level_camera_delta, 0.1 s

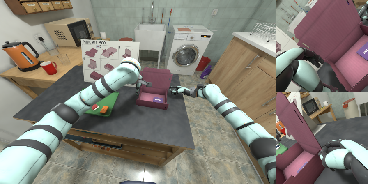R 192 426 394, -89 34 -29, -25 16 95, 0, tips 28 66 79, 24 92 102, 4 33 54. L 0 361 381, 1 100 1, -21 1 -98, 60, tips 13 -3 105, 18 -76 105, 3 -75 105. Base. Head 2 31. Camera 471, -1 71 70, 100 1 0

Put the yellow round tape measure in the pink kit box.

R500500500t500499500i500500500m500500500 L445502500499500501501t500501500i500500500m500500500 B500500500
